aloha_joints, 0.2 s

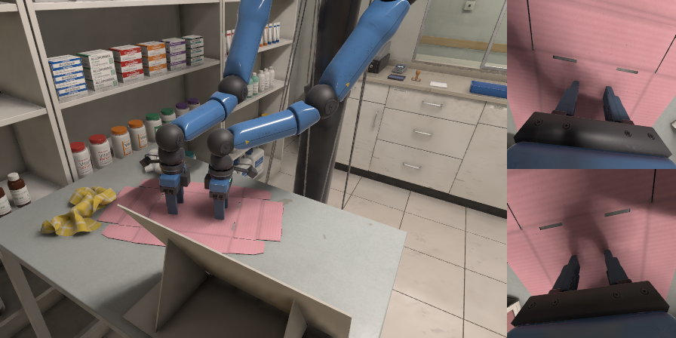R joints -1 20 67 0 -87 -113, 554 -211 839, 0 0 -100, -92 -39 0, 47. L joints -35 28 54 0 -82 -31, 499 -83 838, 0 0 -100, 92 39 0, 46. Torso joints 781. Base. Camera 1151 373 1439, -76 -41 -50, -50 87 4
[-0.618, 0.495, 0.934, 0.003, -1.430, -0.549, 0.49, -0.009, 0.349, 1.167, 0.000, -1.515, -1.966, 0.50, 0.781, 0.000, 0.000, 0.000]

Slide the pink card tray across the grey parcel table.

[-0.617, 0.499, 0.920, 0.003, -1.420, -0.549, 0.48, -0.009, 0.351, 1.157, 0.000, -1.506, -1.966, 0.50, 0.781, 0.000, 0.000, 0.000]
